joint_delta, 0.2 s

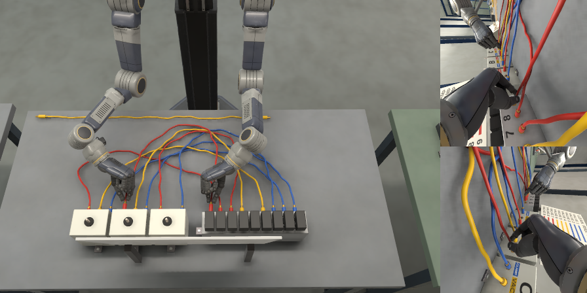R joints 10 33 12 69 49 -78 -130, 643 -221 55, 76 4 -65, -1 100 4, 0, tips 14 39 124, 16 56 126, 7 45 63, -10 43 56, -22 42 50. L joints -3 32 1 70 47 -62 -116, 650 60 53, 76 -9 -65, 8 100 -4, 0, tips 14 -39 125, 16 -56 127, 6 -44 68, -10 -42 60, -21 -41 54. Torso joints 608. Base. Camera 1076 81 1202, -47 1 -88, 1 100 0

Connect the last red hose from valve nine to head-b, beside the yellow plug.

R493502498500488515519500t502511497i502489496m500500500r500500500l500500500 L492504500496483516527500t502490497i502514496m500500500r500500500l500500500 B500500500
